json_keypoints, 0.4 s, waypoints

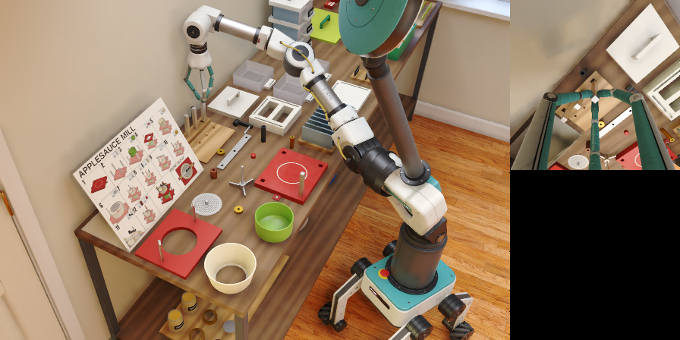R 455 -770 916, 0 0 -100, -69 72 0, 12, tips 0 -11 199, 10 6 199, -12 7 199. Base. Camera 1173 737 2119, -39 -61 -69, -85 53 0
{"arm": {"points": [455.1, -770.4, 1035.8, 465.9, -781.8, 915.8, 443.9, -759.1, 915.8], "thumb": [0.0, -11.5, 199.3], "index": [9.7, 6.0, 199.5], "middle": [-11.8, 6.8, 199.5]}, "base": [0.0, 0.0, 0.000]}

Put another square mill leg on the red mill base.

{"arm": {"points": [380.7, -626.3, 1068.9, 387.4, -633.0, 948.8, 373.5, -618.7, 948.9], "thumb": [0.0, -6.4, 197.1], "index": [3.0, 2.6, 196.4], "middle": [-4.5, 2.6, 197.1]}, "base": [0.0, -0.1, 0.000]}
